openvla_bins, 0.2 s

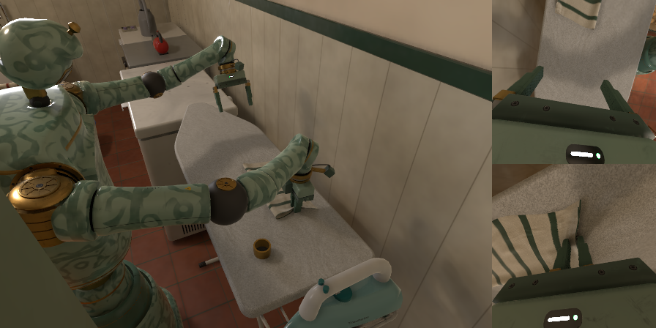R 151 127 935, 3 77 64, 28 61 -74, 15. L -39 -222 1173, 21 95 23, -92 27 -27, 110. Camera 1561, -5 -80 -60

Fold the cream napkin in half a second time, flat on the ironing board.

127 126 131 129 127 127 18 128 128 128 128 128 128 254
